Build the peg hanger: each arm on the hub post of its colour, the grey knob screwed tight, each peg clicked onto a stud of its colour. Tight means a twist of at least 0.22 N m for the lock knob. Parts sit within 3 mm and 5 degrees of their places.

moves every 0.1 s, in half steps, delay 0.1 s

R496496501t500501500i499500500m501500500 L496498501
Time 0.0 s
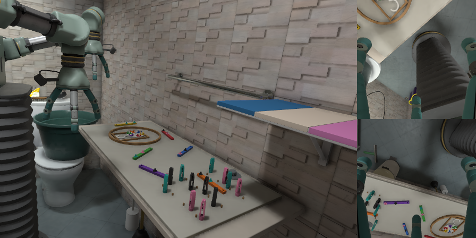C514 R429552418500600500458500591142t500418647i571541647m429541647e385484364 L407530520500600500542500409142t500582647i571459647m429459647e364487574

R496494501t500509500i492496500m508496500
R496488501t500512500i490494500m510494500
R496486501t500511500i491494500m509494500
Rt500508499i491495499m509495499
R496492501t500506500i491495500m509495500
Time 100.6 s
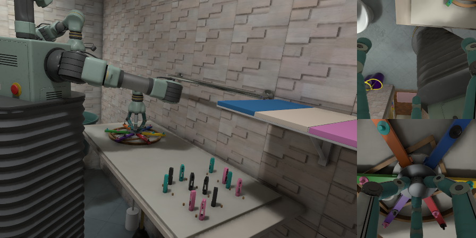C514 R453598554500600500582500443024t500481646i518511646m483510646e495539497 L373530558500600500593500464142t500582647i571459647m429459647e316491593

R501512498500654500500
R501512498500652500500
R501512498500652500500
R501512498500652500500
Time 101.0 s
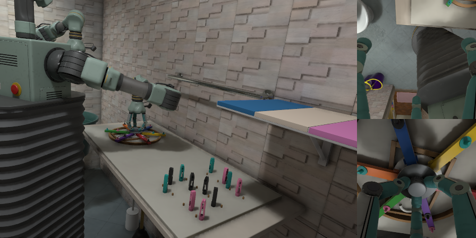C514 R453598554500600501514501401024t500481646i518511646m483510646e493546497 L373530559500600500593500464142t500582647i571459647m429459647e316491593

R501512496500654500500e491528498
R501512496498654500500e492518502
R501512496498654500500e498506500
R501512496498654500500e498506500
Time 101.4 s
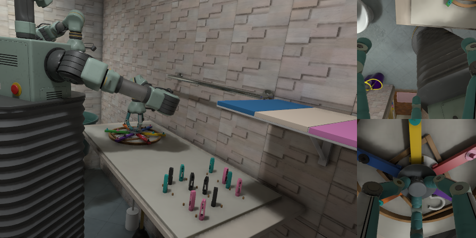C514 R453598555500600501445501416024t500481646i518511646m483510646e492548496 L373530559500600500593500464142t500582647i571459647m429459647e316491593

R499512494498654500500e498504500
R499512494498654500500e498506500
R499512494498654500500e496510501
R499512494500646500500e496510501
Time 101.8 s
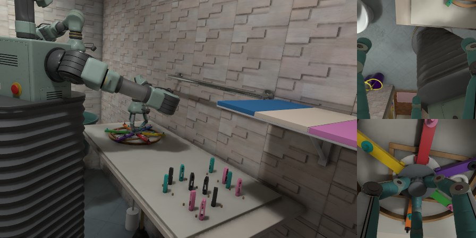C514 R454598555500600501400500495024t500481646i518511646m483510646e492548497 L373530559500600500593500464142t500582647i571459647m429459647e316491593

R497512495500606500500e498510499
R497512495500562500500
hold
hold
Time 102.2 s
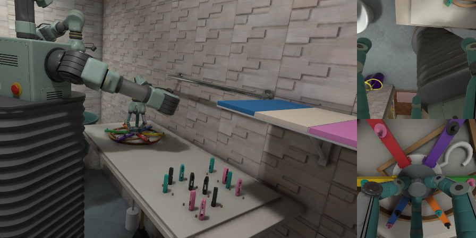C514 R454598554501600501412500547024t500481646i518511645m483510646e492548497 L373530558500600500593500464142t500582647i571459647m429459647e316491593

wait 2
R497508497t500507497i491495496m510494496
R497506497t500501500i499500500m501500500
R497500495t500498500i501501500m499501500
R497496495498492500500t500497500i502501500m498501500
R497496495498454500500t500496500i503502500m497502500
